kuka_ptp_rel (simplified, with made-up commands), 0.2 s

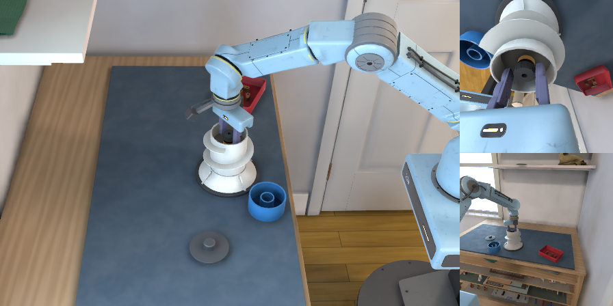R joints -6 48 -25 77 2 70 99, 666 -86 152, 0 0 -100, 63 -78 0, 39. Torso joints 529. Base. Camera 732 1052 1158, -5 -72 -69, -100 4 4

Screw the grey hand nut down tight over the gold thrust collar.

PTP_REL {A1 3.11, A2 -0.27, A3 6.70, A4 -1.51, A5 -5.83, A6 0.23, A7 -21.04}
